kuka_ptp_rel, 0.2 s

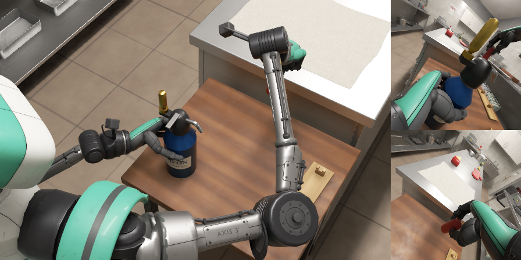R joints 72 59 -42 94 55 -86 34, 594 -364 254, 0 -2 -100, 98 -22 0, 19, tips 15 31 123, 24 65 125, 7 65 125, -10 42 57, -22 42 51. L joints 18 7 -45 104 21 -31 70, 447 -191 101, -1 -95 -31, -100 1 0, 68, tips 15 -7 124, 21 -88 125, 5 -90 125, -12 -91 121, -27 -90 109. Torso joints 229. Camera -235 -449 1135, 57 19 -80, 31 -95 0

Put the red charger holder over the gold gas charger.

R: PTP_REL {A1 2.14, A2 0.25, A3 3.06, A4 2.20, A5 11.01, A6 -0.92, A7 -14.43}
R: GRIP(3.8)
R: SET_thumb({thumb_x -0.2, thumb_y -1.1, thumb_z 1.0})
R: SET_index({index_x 0.9, index_y 1.2, index_z 1.2})
R: SET_ring({ring_x -0.2, ring_y 1.1, ring_z -1.2})
L: GRIP(52.9)
